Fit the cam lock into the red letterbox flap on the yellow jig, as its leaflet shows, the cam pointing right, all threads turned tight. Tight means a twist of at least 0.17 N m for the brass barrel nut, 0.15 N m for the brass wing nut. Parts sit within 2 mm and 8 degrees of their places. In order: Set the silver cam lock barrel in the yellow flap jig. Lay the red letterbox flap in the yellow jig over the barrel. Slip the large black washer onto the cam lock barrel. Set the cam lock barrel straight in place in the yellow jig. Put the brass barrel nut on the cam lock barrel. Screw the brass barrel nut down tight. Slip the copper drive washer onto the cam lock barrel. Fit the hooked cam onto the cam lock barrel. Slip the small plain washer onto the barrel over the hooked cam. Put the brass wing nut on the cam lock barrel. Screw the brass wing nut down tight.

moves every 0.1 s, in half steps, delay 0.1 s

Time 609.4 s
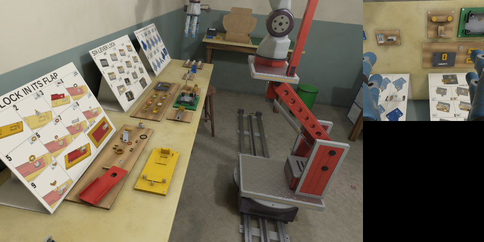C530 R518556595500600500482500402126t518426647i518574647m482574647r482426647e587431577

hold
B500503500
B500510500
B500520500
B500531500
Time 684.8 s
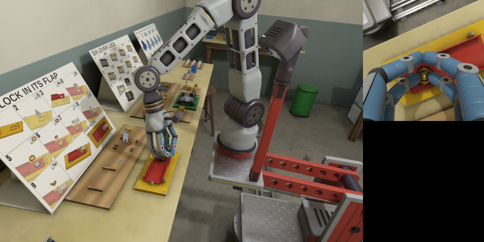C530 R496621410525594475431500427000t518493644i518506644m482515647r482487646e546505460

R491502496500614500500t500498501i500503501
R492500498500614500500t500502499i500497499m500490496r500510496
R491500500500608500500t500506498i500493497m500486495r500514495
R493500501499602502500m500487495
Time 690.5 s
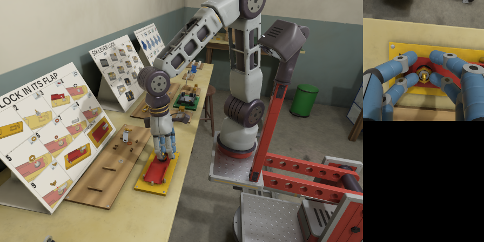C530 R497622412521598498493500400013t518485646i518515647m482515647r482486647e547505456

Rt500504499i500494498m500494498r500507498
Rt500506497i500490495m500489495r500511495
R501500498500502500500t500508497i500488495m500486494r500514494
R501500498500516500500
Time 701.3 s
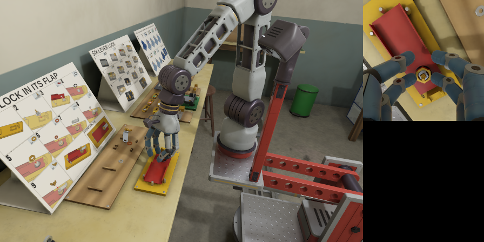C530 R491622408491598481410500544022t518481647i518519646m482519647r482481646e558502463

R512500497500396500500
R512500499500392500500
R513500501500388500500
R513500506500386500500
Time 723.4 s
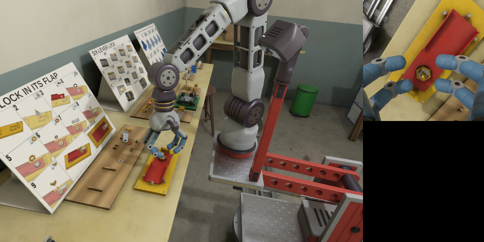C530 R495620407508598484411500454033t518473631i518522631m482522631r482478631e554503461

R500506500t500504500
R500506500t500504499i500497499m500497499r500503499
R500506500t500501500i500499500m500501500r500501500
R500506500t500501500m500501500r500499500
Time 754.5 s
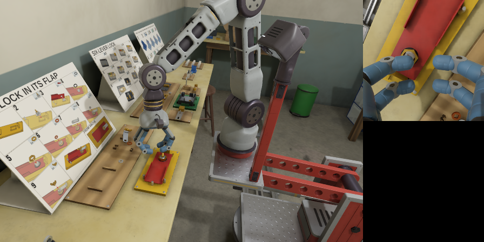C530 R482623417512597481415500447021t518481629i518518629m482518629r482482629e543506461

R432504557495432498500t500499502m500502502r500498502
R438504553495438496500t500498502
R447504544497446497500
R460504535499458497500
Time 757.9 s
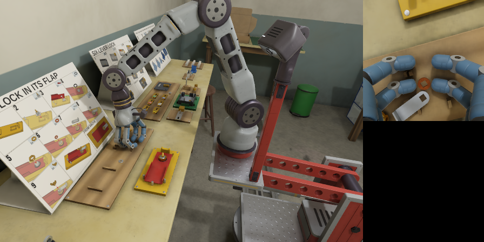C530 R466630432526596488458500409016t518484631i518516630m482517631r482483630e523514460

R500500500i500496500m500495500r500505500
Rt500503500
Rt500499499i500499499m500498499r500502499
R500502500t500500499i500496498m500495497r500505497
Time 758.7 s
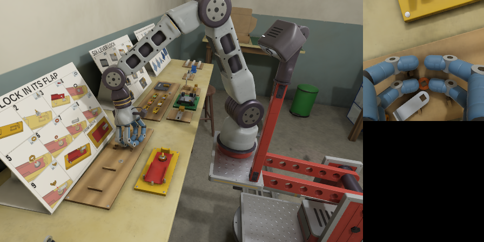C530 R468627430526596487457500410005t518487629i518509628m482514631r482486631e525513460

R554474459500514500500
R570476448500518500500
R576476444499520502500
R579476443499520502500
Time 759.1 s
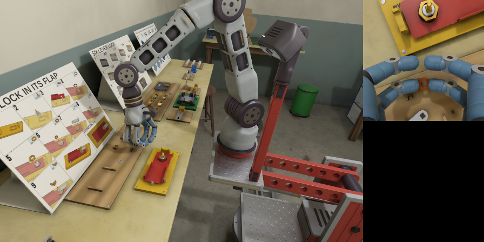C530 R482622420523596484446499416005t518487629i518509628m482514631r482486631e537508460

R578476445500520500500
R570480448500518500500
R559486457500516500500
R540498470498510499500
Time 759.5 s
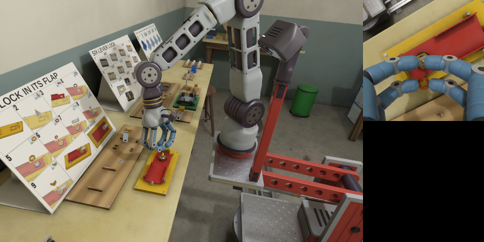C530 R496619410521596482436500423005t518487629i518509628m482514631r482486631e549504460

R525508483498506499500
hold
hold
R500500500
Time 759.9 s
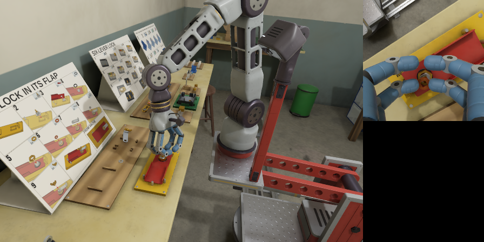C530 R498620408520596481435499424005t518487629i518509628m482514631r482486631e550504460

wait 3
R498502499501502498500
R496504498499502497500
R496508498498502499500
R498510499498502499500
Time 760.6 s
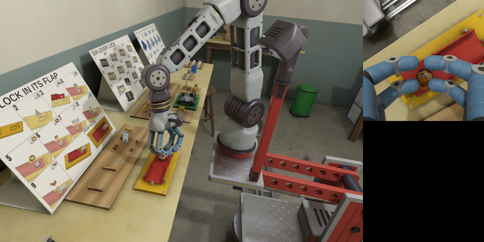C530 R497621408521596480434499425005t518487629i518509628m482514631r482486631e549504460

R500512500
R500514500
R500512500
R500512500
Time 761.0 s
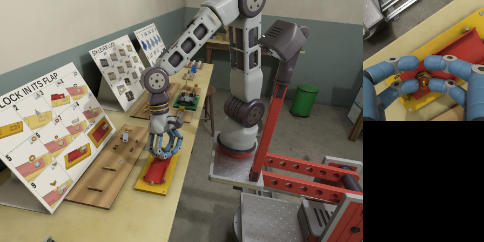C530 R497623408521596480433499425005t518487629i518509628m482514631r482486631e547505459

R500512500
R500512500
R500510500
hold
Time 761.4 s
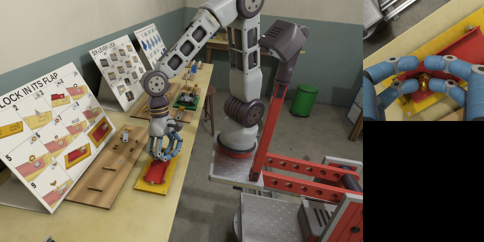C530 R497625408521596480434499425005t518487629i518509628m482514631r482486631e546505458

R500498500
hold
hold
hold
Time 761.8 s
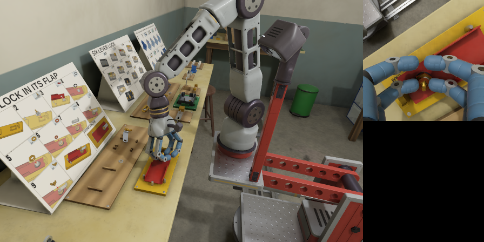C530 R497625408521596480434499425005t518487629i518509628m482514631r482486631e546505458

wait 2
Rm500495497r500505497
Rt500497500i500504501m500499498r500501498
Rt500494501i500509502m500504499r500496499
Rt500493502i500511502m500506500r500494500
Rr500494501
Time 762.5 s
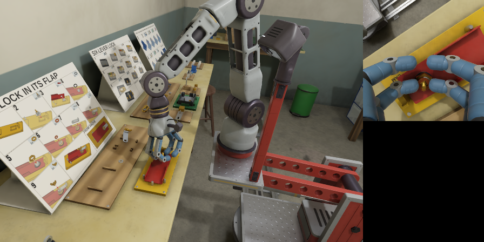C530 R497625408521596480433499425020t518481630i518517630m482518630r482482630e546505458

hold
Rt500499500
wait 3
R497496501
R492488507499504502500
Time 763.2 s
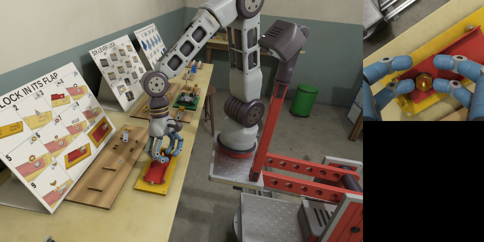C530 R497625408521596480433499425025t518479631i518520630m482520631r482479631e546505458

R478482519497510503500
R458486534494520504500
R440494545490526507500
R429498554490530508500
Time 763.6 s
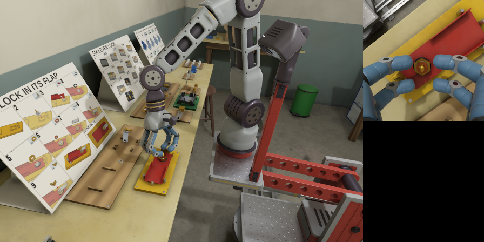C530 R488622415515595472424493436025t518479631i518520630m482520631r482479631e547505462

R425500558491532509500
R424502560491534509500
R425500558491534511500
R425500558492534512500
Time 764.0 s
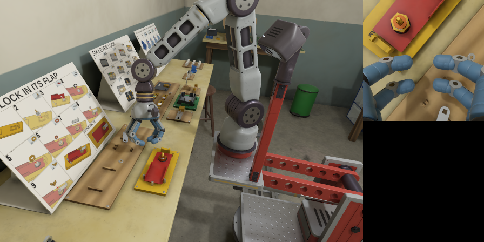C530 R472622427501593464411484456025t518479631i518520630m482520631r482479631e544505466

R426500556492534512500
R435502552493530510500
R448502542496526509500
R463500529498518508500
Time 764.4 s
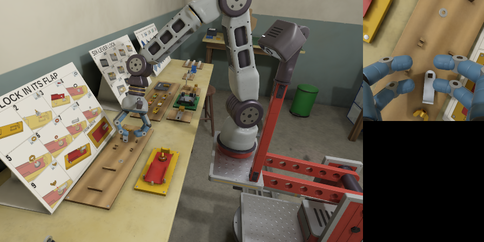C530 R459622436488591461406477476025t518479631i518520630m482520631r482479631e540506470

R476500520499512506500
hold
R497500503
hold
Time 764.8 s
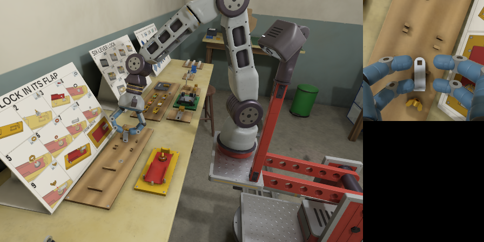C530 R457622438485591461406475479025t518479631i518520630m482520631r482479631e540506470

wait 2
R501504498
R501508498
R500512500
R502512501499500497500
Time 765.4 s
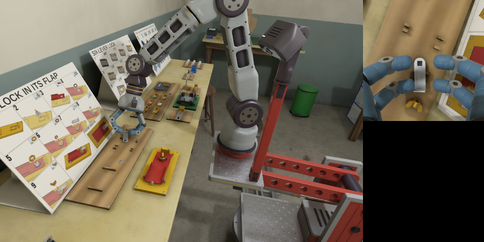C530 R457624438484591461406475479025t518479631i518520630m482520631r482479631e539506470

R502512501
R502512501
R502512501
R500512500
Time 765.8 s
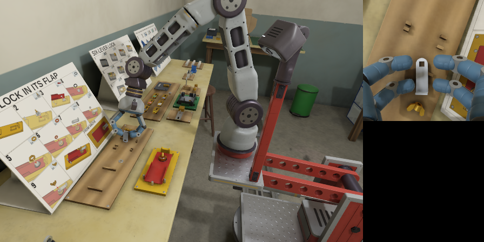C530 R457626438486591461405476479025t518479631i518520630m482520631r482479631e537507470

R500512500
R500510500
R500508500
hold
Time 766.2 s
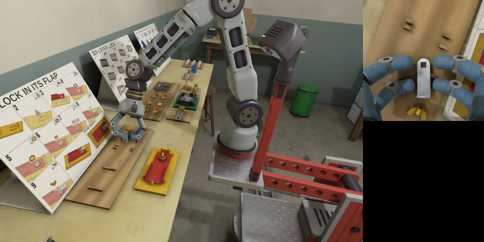C530 R457628438485591461405476479025t518479631i518520630m482520631r482479631e536507470

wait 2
Rt500503500i500498500m500498500r500502500
Rt500506500i500495500m500495500r500505500
R500500500498500499500
Rt500504500i500495500m500495500r500505500
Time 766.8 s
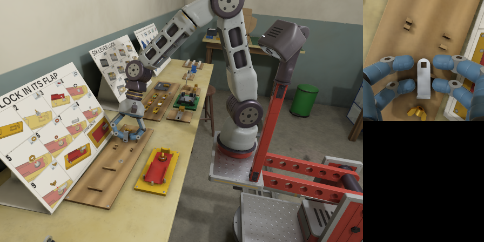C530 R457628438486591461405476479018t518483631i518518630m482518631r482482631e535508470

Rt500502500i500495500m500495500r500505500
Rt500502500
Rt500499499i500499499m500498499r500502499
Rt500500498i500497498m500496497r500505497
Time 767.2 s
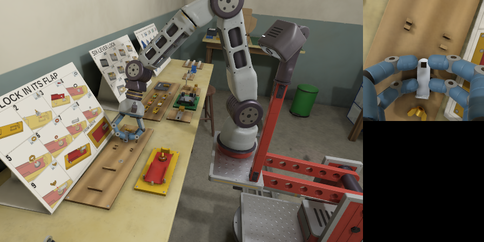C530 R457628438486591460405476479010t518487630i518512630m482514631r482485632e535508470

Rm500495497
R501498498t500501499
R509488495501502498500
R521478488500506496500
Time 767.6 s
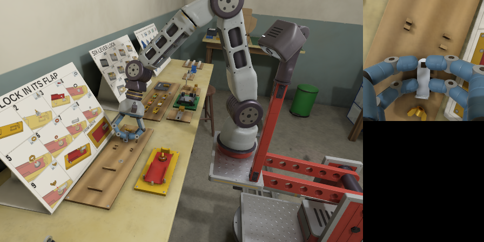C530 R457628438486591460405476479008t518486629i518510629m482514630r482485631e536507470

R544474472496514489500
R564476457494520484500
R580478446494522480500
R586478442493524477500
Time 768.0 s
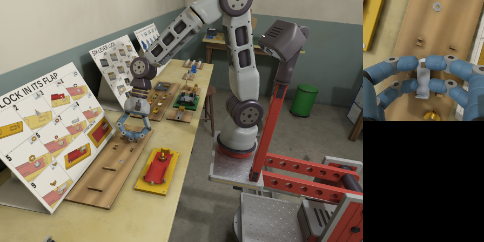C530 R467623431489591460402484490007t518487629i518510629m482514630r482485631e546504469

R588480441490526478500
R587482443489526480500
R581484447489524480500
R569488455490520482500
